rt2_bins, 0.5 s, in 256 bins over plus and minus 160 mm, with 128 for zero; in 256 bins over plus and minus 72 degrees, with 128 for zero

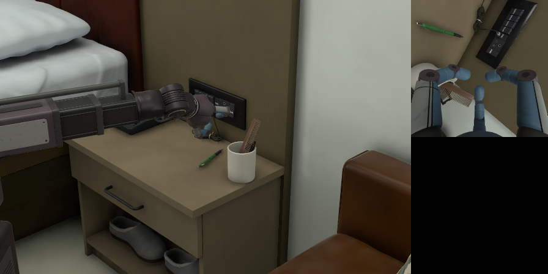R 501 -623 663, 77 -37 -51, 39 -35 85, 28, tips 0 -26 132, 17 10 131, -18 10 131. Camera -1244 -699 1431, 90 5 -43, 5 -100 -1

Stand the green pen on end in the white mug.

0 142 147 75 118 182 184 196 128 129 129 131 130 129 126 130 129
